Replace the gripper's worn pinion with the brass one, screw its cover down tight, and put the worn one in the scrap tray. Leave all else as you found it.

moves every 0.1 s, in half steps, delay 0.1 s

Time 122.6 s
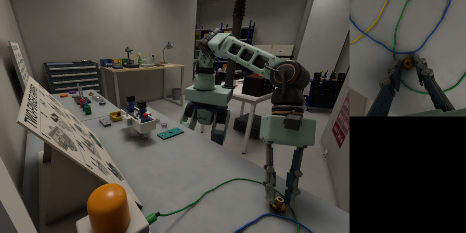C522 R568577319490590457402500521028e543495429

R500500500
hold
hold
hold
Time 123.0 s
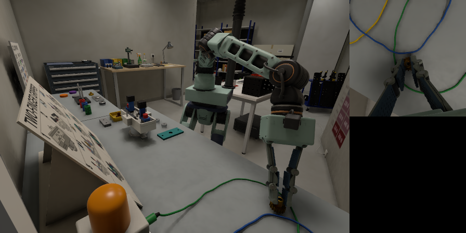C522 R568577319491590457402500521014e542495429

hold
hold
R495480505
R486462514500502500500
R464456538500506500500
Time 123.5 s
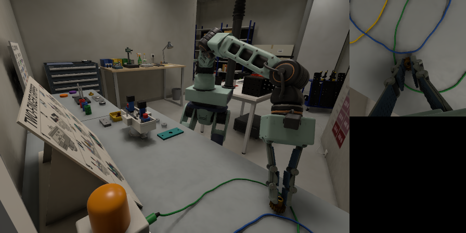C522 R567574320491590457402500521014e541491430

R441468562502508500500e440432542
R429476574502510500500e433430551
R425476579502510500500
R426474581502510500500
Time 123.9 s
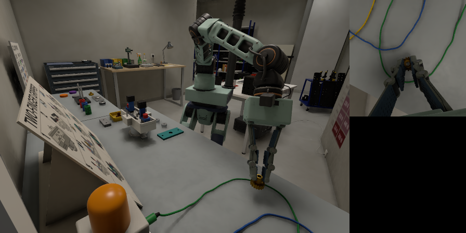C522 R555568333488589457404500527014e528475441

R425474579502512500500
R427476576502512500500
R425476579502512500500
R425474579502512500500
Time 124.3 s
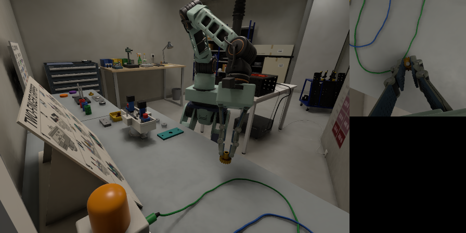C522 R539562350485589458406500535014e520461456

R427474578502510500500
R429476576502510500500e479460570
R427476576502512500500e483462572
R425474579502512500500e492462574
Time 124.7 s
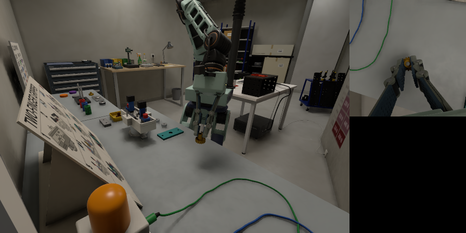C522 R525557365482590459409501541014e517453468

R427474578502510500500
R429476576502510500500
R427476576502512502500
R427474576502512502500
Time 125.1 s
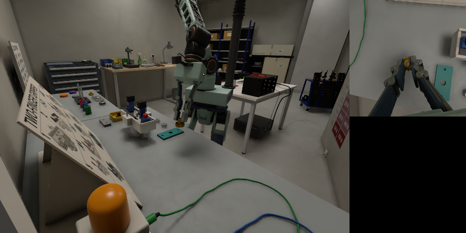C522 R507551384479590461413501550014e518444488

R427474578500510500500
R427476576500510500500
R427476576502512500500
R424476573502514500500
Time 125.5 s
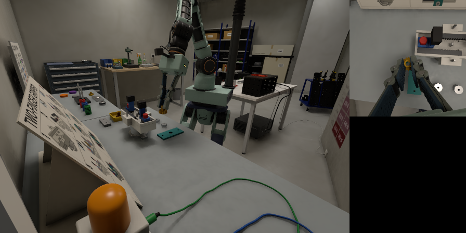C522 R491546401475590463417500556014e522438503

R423478565502514500500
R425494540500512500500
R435512512500508500500
R461528498500506502500
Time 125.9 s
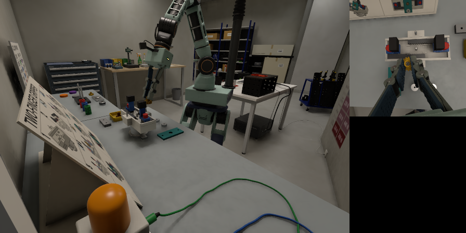C522 R476543412473590466423501563014e522438508

R485534496500506502500
R500522498
hold
hold
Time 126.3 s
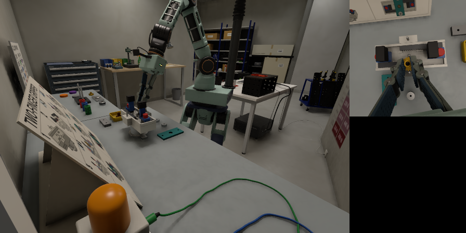C522 R471549411471590467425500566014e517440505

hold
R488502490
R477506481
R477512481
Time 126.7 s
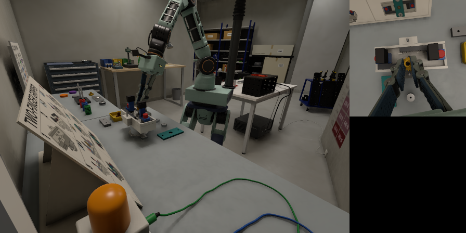C522 R469549409471590467425500566014e514442504

R486516488
R493516495
R498518498
R500516500
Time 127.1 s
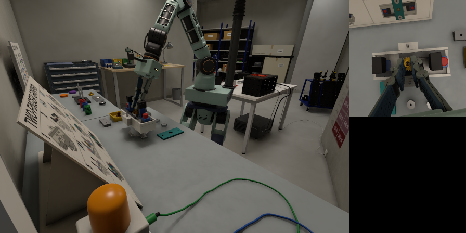C522 R467553408471590467425500566014e511443502

R500516500
R500516500
R500516500
R500510500
